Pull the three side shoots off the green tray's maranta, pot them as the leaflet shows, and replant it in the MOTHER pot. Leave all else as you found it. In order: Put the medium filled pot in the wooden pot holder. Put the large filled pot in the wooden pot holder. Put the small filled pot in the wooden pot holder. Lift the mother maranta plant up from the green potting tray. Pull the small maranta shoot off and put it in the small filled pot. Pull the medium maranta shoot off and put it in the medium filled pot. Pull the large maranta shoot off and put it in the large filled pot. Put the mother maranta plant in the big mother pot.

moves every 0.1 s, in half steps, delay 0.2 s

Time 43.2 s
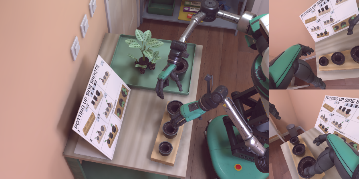C555 R536839492527575439408501460084t515497624i524596625m506597625r490541566l479539559e590814606 L549820444501600500600499509096t515512623i521394624m504394625r487393622l472396602e626815397

B483452505
B484456504
B486460503
B488466503
B490472503
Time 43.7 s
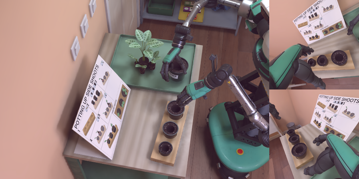C555 R542839516528575440409501459084t515497624i524596625m506597625r490541566l479539559e595814630 L556820468501600500599500510096t515512623i521394624m504394625r487393622l472396602e634815421

B492479502
B495486501
B497492501
hold
hold
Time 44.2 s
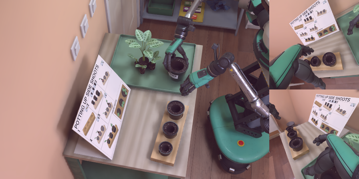C555 R546839527528575440409500458084t515497624i524596625m506597625r490541566l479539559e597814640 L560820480500600499599500511096t515512623i521394624m504394625r487393622l472396602e637815431

R500500502i500499500
R504506524498504500500t500506500i500494500m500494500
R507514552494510499500t500512500i500489500m500489500
R510524581487514498500t500512500i500488500m500488500
R513530599485518496500t500511500i500488500m500488500
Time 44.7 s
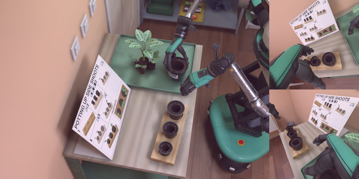C555 R546840530527574439408500460076t515501625i524592625m506593625r490541566l479539559e600815645 L560821479501600500599499511096t515512623i521394624m504394625r487393622l472396602e637815431

R513532611486520498500t500511500i500488500m500488500
R514534613486520498500t500510500i500488500m500488500
R509536612485520496500t500509500i500495500m500494500
R503538609483520497500t500502500i500496500m500495500
R483538598481522497500t500503500
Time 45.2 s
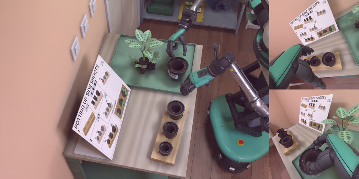C555 R549848557516565426403497476039t515519625i524572625m506573626r490541566l479539559e621819666 L560820479501600500599499511096t515512623i521394624m504394625r487393622l472396602e637815431

R460540582481524497500
R433538556481526495500t500509498i499495499m500496498r500500499l500500499
R410538534481526495500t500502500i500499500m500499500r500499500l500500501e471518483
R397534512483524497500i500501500m500501500
R390530499486522498500r500500501l500500501
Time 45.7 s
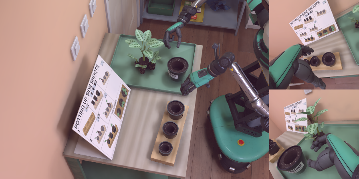C555 R539857577500551414400498498026t515526624i523567625m506568624r490541565l479539559e628822669 L560820479500600500599500511096t515512623i521394624m504394625r487393622l472396602e637815431

R391526491486520498500
R397524490486520498500
R417520492490516500500
R442514494492512499500
R471508495
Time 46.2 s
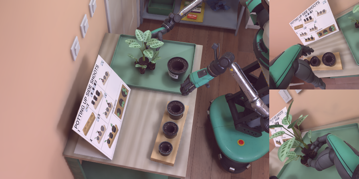C555 R513863577487540409401500515030t515524625i524570625m506570625r490540566l479539560e616831659 L560820479500600500599500511096t515512623i521394624m504394625r487393622l472396602e637815431

R489502496
hold
hold
R497498480
R493498463
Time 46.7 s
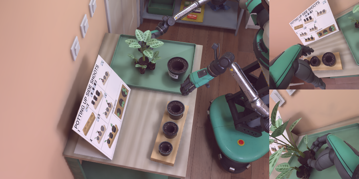C555 R505865577482537409402501520030t515524625i524570625m506570625r490540566l479539560e612835654 L560820479501600500599500511096t515512623i521394624m504394625r487393622l472396602e637815431

R492496453
R493498459
R494498465
R493500471
R497500482
